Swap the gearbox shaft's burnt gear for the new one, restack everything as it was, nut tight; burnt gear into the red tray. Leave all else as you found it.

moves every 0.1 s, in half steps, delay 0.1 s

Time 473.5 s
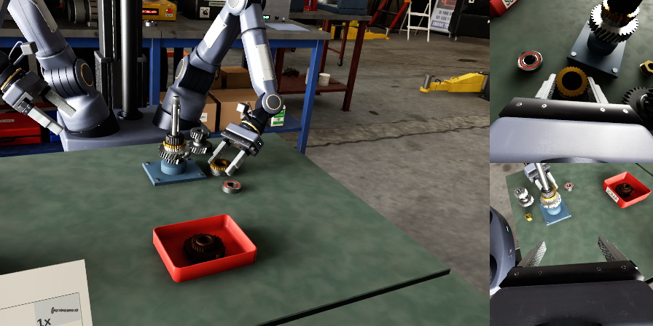C526 R407599493576564509511500401105e349525557 L494636526447564445428500569059e501533595

L499428503
L501406502
L499396503
L499392503
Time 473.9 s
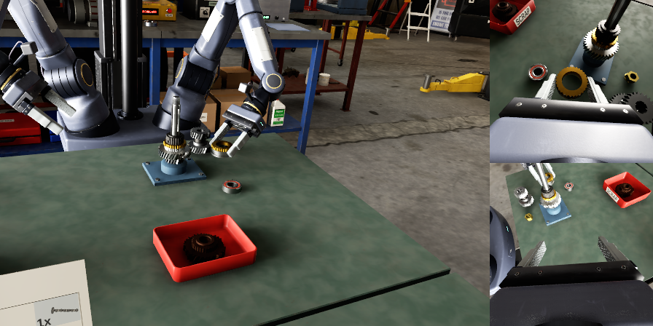C526 R407599493576564509511500401105e349525557 L494618527447565445428500569059e495525608

L497390499
L493394500
L485396498
L475396495
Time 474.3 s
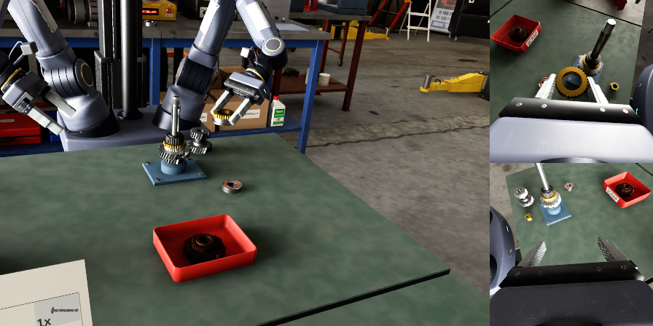C526 R407599493576564509511500401105e349525557 L492595526447565445427500569059e491521621

L459406491
L442418487
L423444480
L409466477
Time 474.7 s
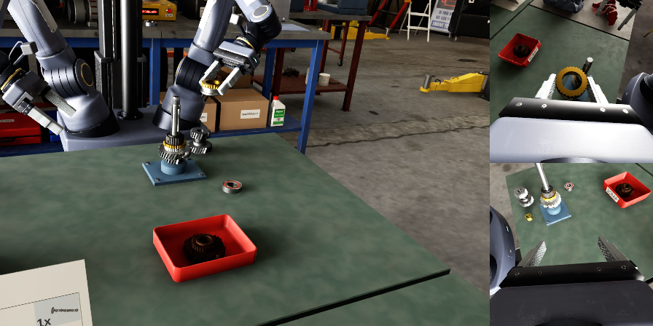C526 R407599493576564509511500401105e349525557 L480578523447565445428500569059e488520628

L405492478
L417508482
L449522490
L476526496
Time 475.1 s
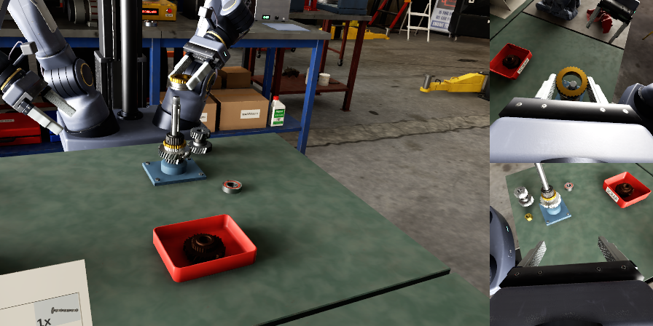C526 R407599493576564509511500401105e349525557 L464579519447565445428500569059e486519626

L496518500
hold
hold
hold
L502512503e494498494
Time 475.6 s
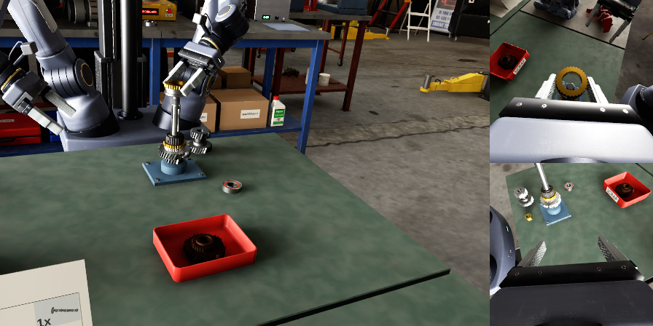C526 R407599493576564509511500401105e349525557 L463582518447564445428500569059e486519625

L502526503
L502538503
L502546503
L501554502
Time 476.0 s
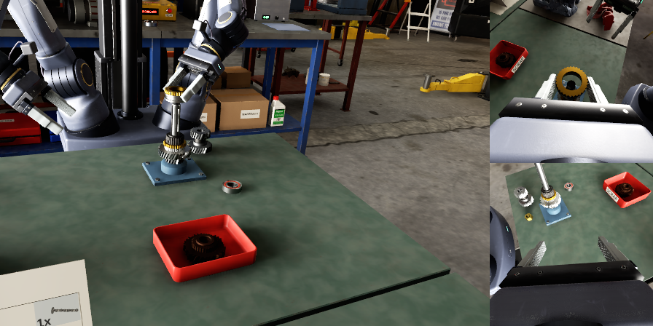C526 R407599493576564509511500401105e349525557 L463587519447564445428500569059e485519623

L499558503
L499568503
L499574503
L501568502
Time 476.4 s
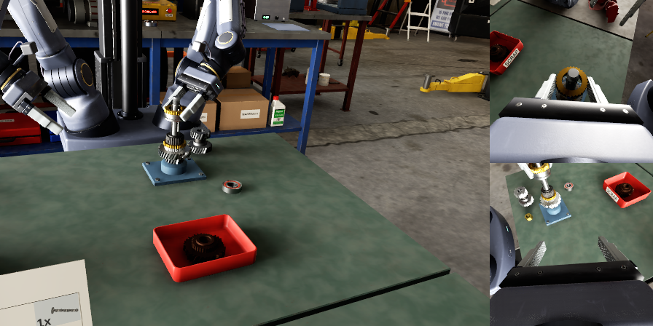C526 R407599493576564509511500401105e349525557 L463602519447564445428500569059e486521614

L502556503
L500538504
L499524503
L501512502
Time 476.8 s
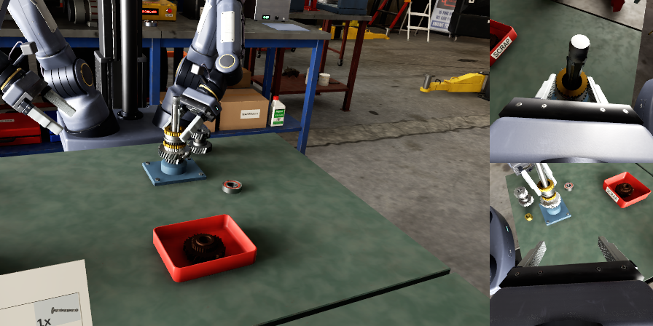C526 R407599493576564509511500401105e349525557 L463613519447564444428500569059e488523608

hold
hold
hold
L501500502500500500522
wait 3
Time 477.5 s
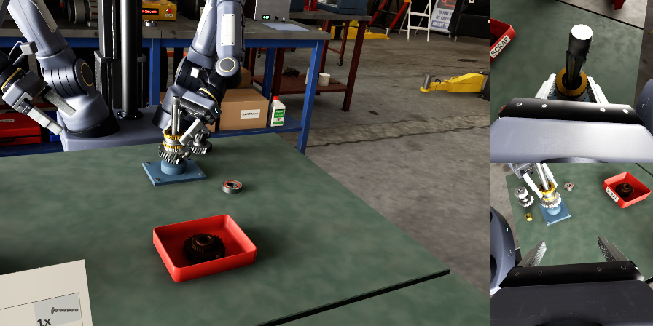C526 R407599493576564509511500401105e349525556 L463614518447564445428500569059e488523608

hold
L499500503
hold
hold
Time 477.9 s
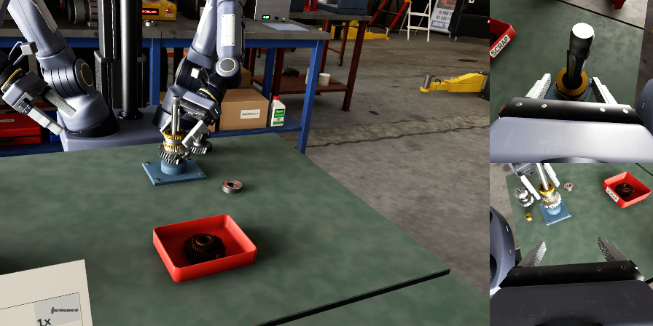C526 R407599493576564509511500401105e349525557 L463614519447564445428500569081e488523608

hold
hold
L512488516500500500511
L527476530
L542466554
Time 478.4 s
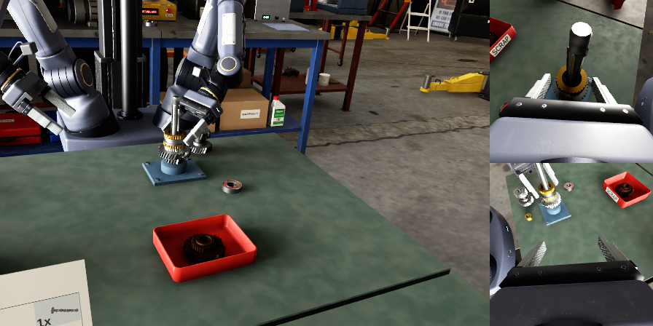C526 R407599493576564509511500401105e349525557 L466612521447564444428500569081e489522612

L550464575
L545478597
L533498607500500500500
L521514607
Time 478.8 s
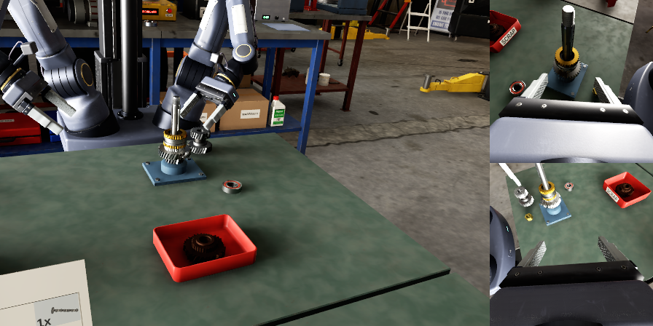C526 R407599493576564509511500401105e349525556 L475608540447564444427500569092e490520632

L515524602
L511536581
L508544557
L502534529
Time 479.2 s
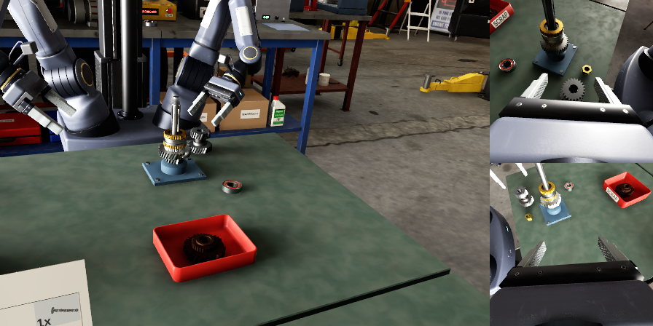C526 R407599493576564509511500401105e349525556 L478615557447564444427500569092e490521642

L499514510
hold
hold
hold
L495518496
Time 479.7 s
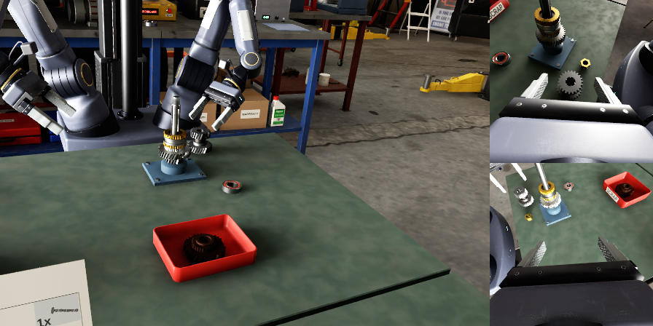C526 R407599493576564509511500401105e349525556 L478617558447564444427500569092e490521641

L492540491
L492562491
L494572494
L496560498e518514410
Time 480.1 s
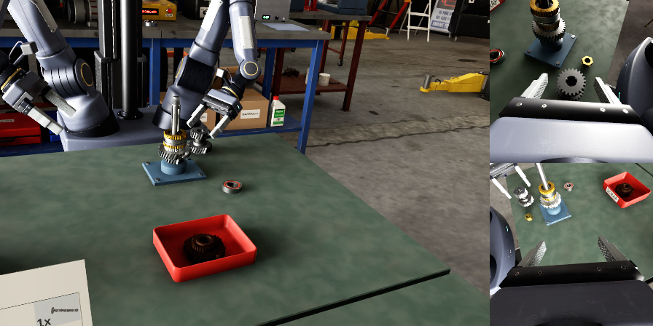C526 R407599493576564509511500401105e349525556 L476627556447564445428500569092e494522624

L498542501
L499518503
hold
hold
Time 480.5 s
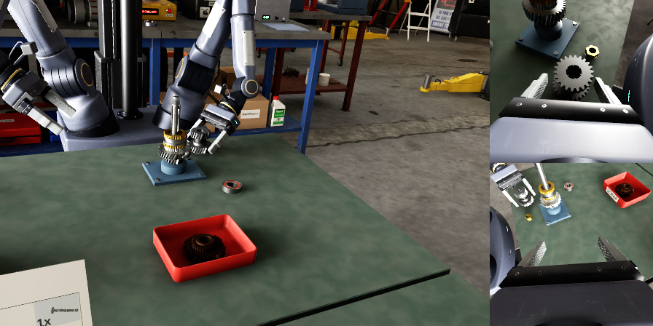C526 R407599493576564509511500401105e349525557 L476634556447564444427500569092e496524615

L498498501500500500460
L498498501500500500460
L499498503500500500460
L499500503500500500460
